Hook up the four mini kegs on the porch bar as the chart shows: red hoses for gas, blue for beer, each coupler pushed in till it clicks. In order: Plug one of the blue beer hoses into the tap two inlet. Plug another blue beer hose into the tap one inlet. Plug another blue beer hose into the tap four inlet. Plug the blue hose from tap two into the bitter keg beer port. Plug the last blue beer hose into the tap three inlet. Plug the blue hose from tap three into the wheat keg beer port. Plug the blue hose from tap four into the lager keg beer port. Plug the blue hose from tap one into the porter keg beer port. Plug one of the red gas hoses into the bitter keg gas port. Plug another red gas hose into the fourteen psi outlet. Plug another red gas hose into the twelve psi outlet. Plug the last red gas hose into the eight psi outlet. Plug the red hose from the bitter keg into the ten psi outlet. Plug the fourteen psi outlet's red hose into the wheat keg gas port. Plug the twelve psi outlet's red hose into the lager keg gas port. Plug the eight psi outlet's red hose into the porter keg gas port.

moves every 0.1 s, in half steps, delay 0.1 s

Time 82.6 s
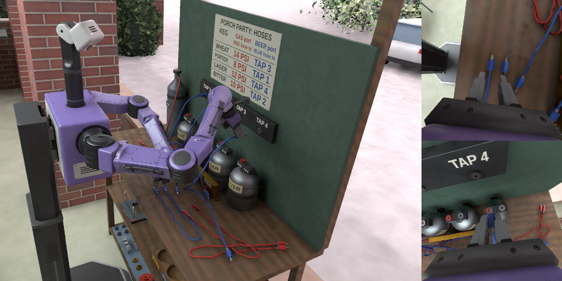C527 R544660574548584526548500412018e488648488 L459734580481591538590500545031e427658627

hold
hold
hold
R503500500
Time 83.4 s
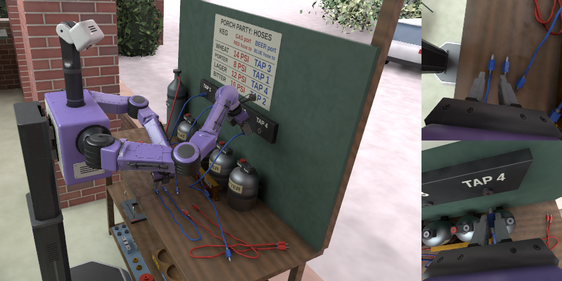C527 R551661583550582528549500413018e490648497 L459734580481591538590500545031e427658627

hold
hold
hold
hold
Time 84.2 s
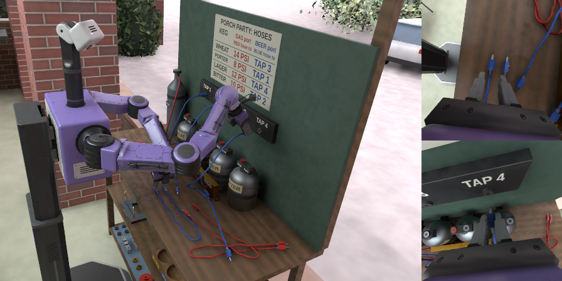C527 R551661582550582528549500413018e490648497 L459734580481591538590500545031e427658627

hold
hold
hold
hold
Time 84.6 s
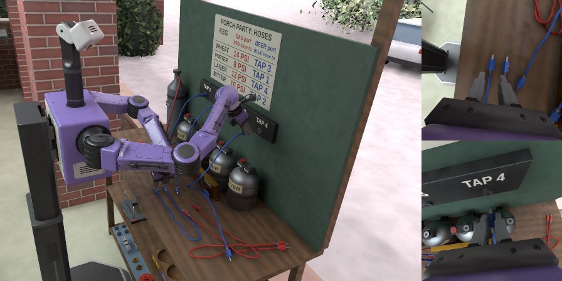C527 R551661582550582528549500413018e490648497 L459734580481591538590500545031e427658627

hold
hold
hold
R515500508 L526488523492502491500
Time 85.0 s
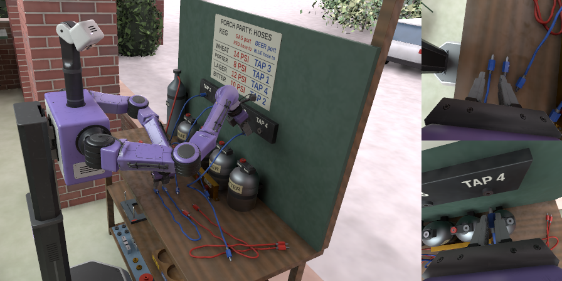C527 R551661582550582528549500413018e490648497 L459734580481591538590500545031e427658627

R530500516 L554476548484504479500
R538500522 L585464577476506468500
R538500525 L602454596474508462500
R534500523 L610444608478516461500
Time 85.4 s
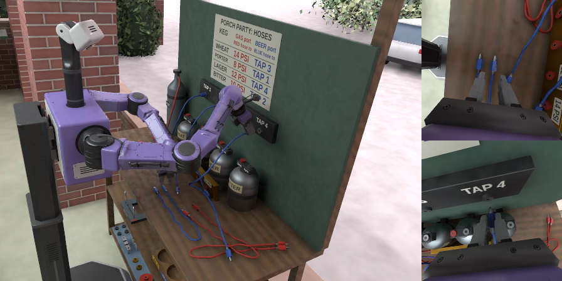C527 R555661584550582528549500413018e490648501 L467730587492595531590494543031e425657634

R530498519 L611436615488522462500
R532498517 L604428616496528466500
R533498516 L598426613502528469500
R536500519499500501500 L586440605503524473500
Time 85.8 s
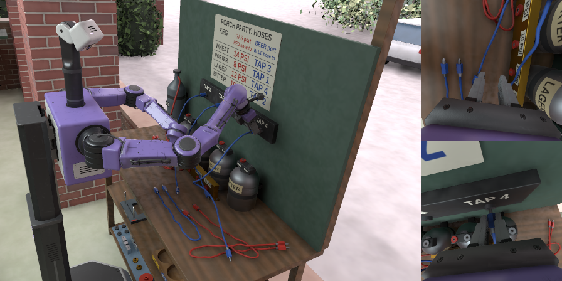C527 R560661587549582528549500413018e490646506 L484721604514596523592479533031e419653649

R534498518498502504500 L575462593501516477500
R532500515500500497500 L553482565
R532502515505500488500 L535496539500504492500
R530504516510500481500 L520504520
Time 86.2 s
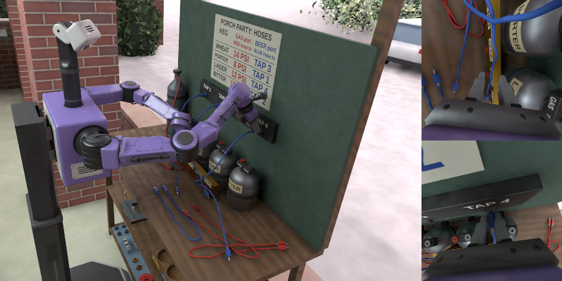C527 R561661588546585526549501413018e489644512 L493713617527594522591468525031e414651655

R526504514510500478500
R514504506506500486500
R501502501500500497500
R497500500
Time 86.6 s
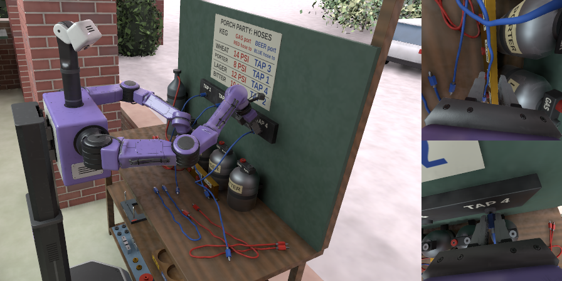C527 R561661588551581529549500413018e490647509 L495713618528593523591467524031e414651656

R499500499
R497502500500500503500
hold
hold
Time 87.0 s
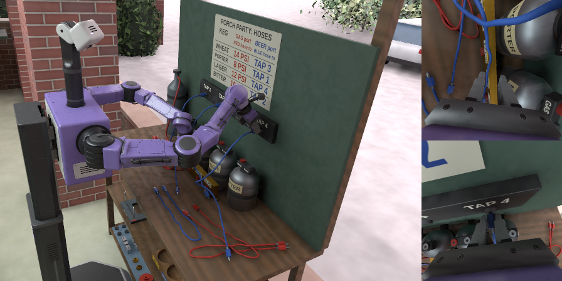C527 R561661588551581528549500413018e490646507 L495714619528593522591467525031e414651656

R499502499 L500500497
L499502501500500500497
R493500495 L495512521
R489498494 L488526543
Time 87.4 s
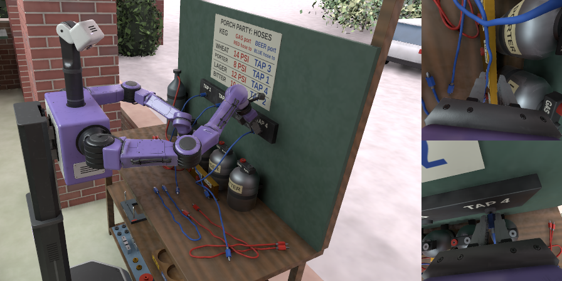C527 R561661588551581529549500413018e490646507 L495714619528593522591467525028e414651656

R489498497 L487536555
R497496500 L490542552
R509498508500500500500 L496542538
R519498512 L503540527
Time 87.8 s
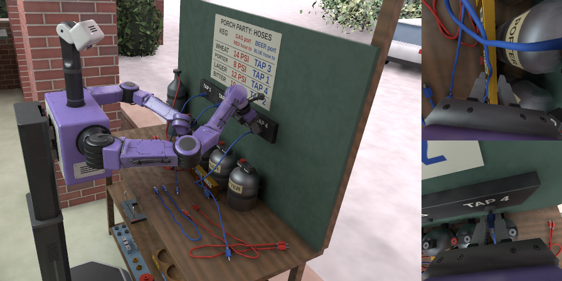C527 R560661588550582528548500412018e490646506 L494720626528594522591467525028e411653660

R527498516505500493500 L506528516
R530500516505500488500 L504520510
R530500516508500482500
R527502516510500481500e502528490 L505508506499500501472
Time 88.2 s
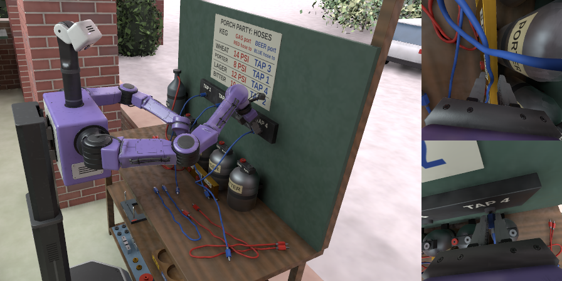C527 R561661588551581529548501412018e490646509 L494723628528593523591467524028e410656660

R526500514505498488500
R521500511500500497500
R518498511497500503500
R519498512495500507500
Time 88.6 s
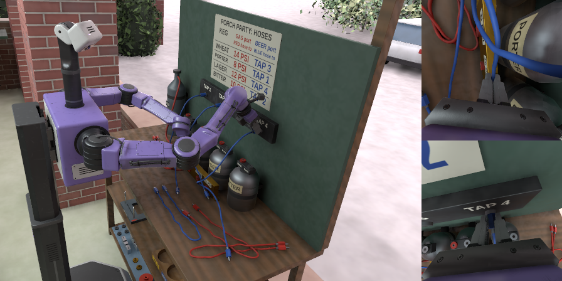C527 R562661589553579530549500413018e490648508 L494724628528594522591467524006e410656661

R519496510495500510500
R519496510495500510500 L505504503
R519494510494500508500
R519494510495500507500
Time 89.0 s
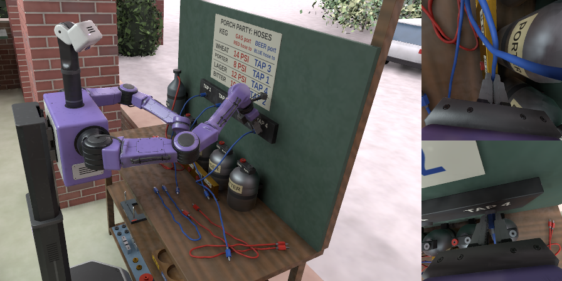C527 R562661589547584527549501413018e490645512 L494724628528594522591467525006e410656661

R521496511499500499500
R518498511503500492500
R511498506506500486500
R503498503508500485500
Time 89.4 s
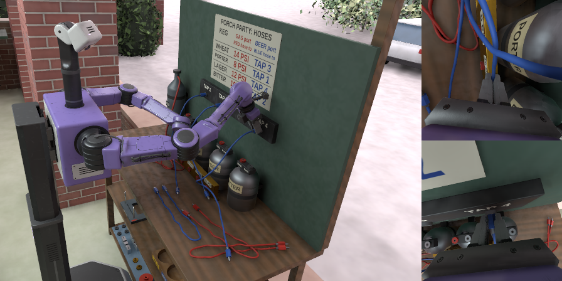C527 R562660589545586525549501413018e489643514 L494723628528594522591467525006e410656661

R497498500
R493498498 L503504503
R493496498
R493496498
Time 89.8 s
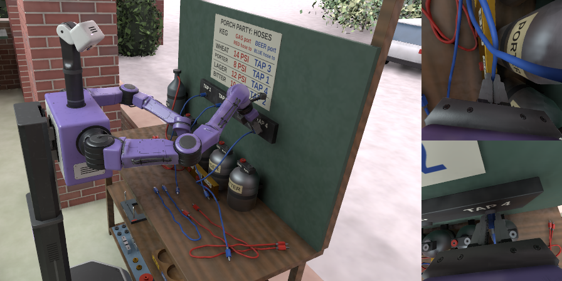C527 R562661589550582528549500413018e490646509 L495724629527594522591468525006e410656661

hold
R492496497 L499498499
hold
hold
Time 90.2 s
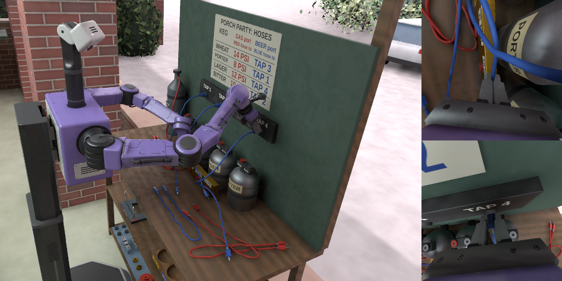C527 R562661589551581528549500413018e490646508 L495725629527594522591468525006e410656661

hold
R493496498 L497498500
hold
L496496498
L495496497
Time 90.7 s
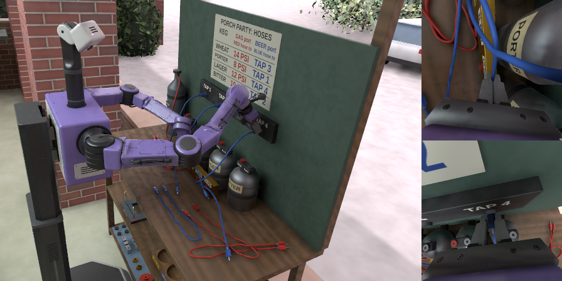C527 R562661589551581529549500413018e490646508 L495725629527594522591468525006e410656661

hold
hold
hold
hold
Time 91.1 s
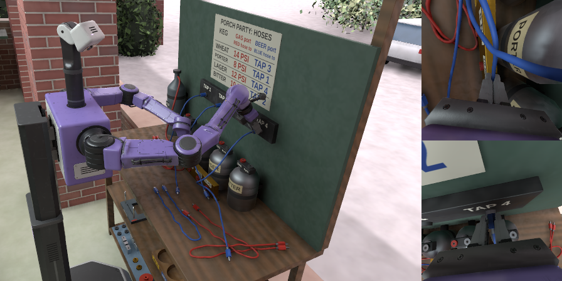C527 R562661589551581529549500413018e490646508 L494724629527594522591468525006e410656661

R492496497499500501513 L481494488501516499500
L465494475501532499500
L451498463500544500500
L446506454500550500500
